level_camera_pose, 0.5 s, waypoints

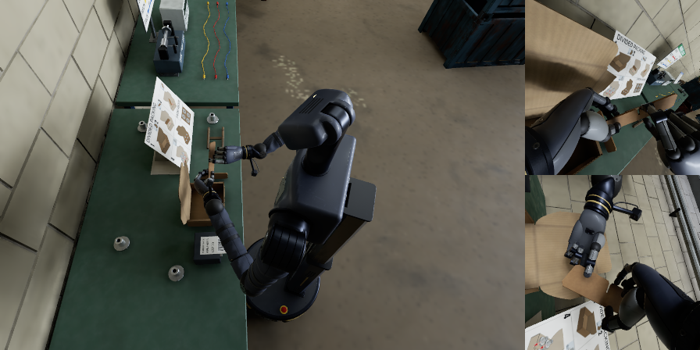R -156 1065 733, -94 28 19, -33 -62 -71, 29, tips 15 17 109, 16 77 110, 6 45 63, -10 43 56, -22 42 51. L -163 1106 678, 28 34 90, 95 -19 -23, 6, tips 15 -37 124, 24 -58 125, 7 -58 125, -10 -40 66, -21 -39 60. Base. Camera 1284, 6 85 52, 100 -7 0
R461766433406528519467438429029t500500500i500500500m500500500r500500500l500500500 L459776420528534590595481477006t500500500i500500500m500500500r500500500l500500500 B500500500

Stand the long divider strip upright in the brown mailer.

R461766433406528519467438429014t500506499i501493498 L459776420528534590595481477000t500493500i500505500m500504500r500500501l501500500
